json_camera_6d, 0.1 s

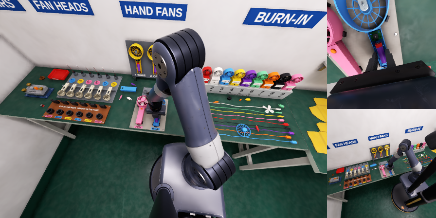R -43 51 788, 0 50 87, 99 10 -6, 24. Base. Camera 743, 0 -49 -87
{"arm": {"position": [-0.043, 0.051, 0.788], "rotation": [0.116, -0.862, 0.494, 0.993, 0.099, -0.061], "gripper": 0.024}, "base": [0.000, 0.000, 0.000]}

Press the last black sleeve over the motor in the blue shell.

{"arm": {"position": [-0.037, 0.038, 0.768], "rotation": [0.116, -0.861, 0.494, 0.993, 0.099, -0.061], "gripper": 0.024}, "base": [0.000, 0.000, 0.000]}
